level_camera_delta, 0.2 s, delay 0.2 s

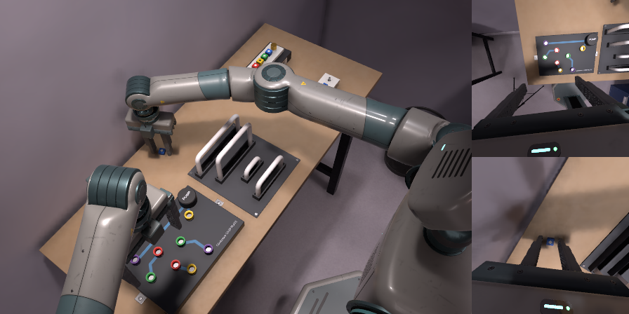R -286 1050 715, 1 100 0, 98 -1 -19, 41. L -207 800 298, 0 100 0, 52 0 85, 128. Base. Camera 1065, -5 84 54, 100 6 0

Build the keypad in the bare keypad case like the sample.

R500501500500500501460 L500500500 B500500500
